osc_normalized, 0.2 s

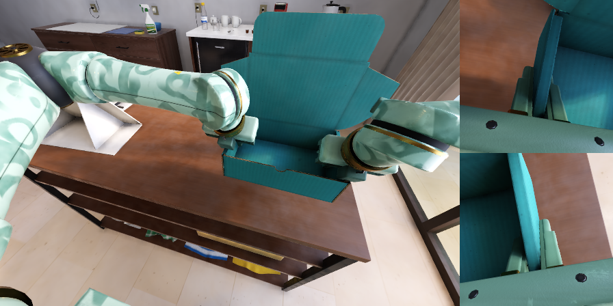R 510 -136 150, 53 -2 -85, -2 -100 1, 9. L 530 99 149, 53 -2 -85, -3 -100 1, 9. Base. Head 16 46. Camera 198 22 453, 67 19 -72, 28 -96 0

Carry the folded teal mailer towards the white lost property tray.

[-0.001, 0.003, 0.000, 0.000, 0.000, 0.000, 1.00, 0.000, 0.000, 0.000, 0.000, 0.000, 0.000, 1.00, 0.000, -0.019, 0.000, 0.000, 0.000]
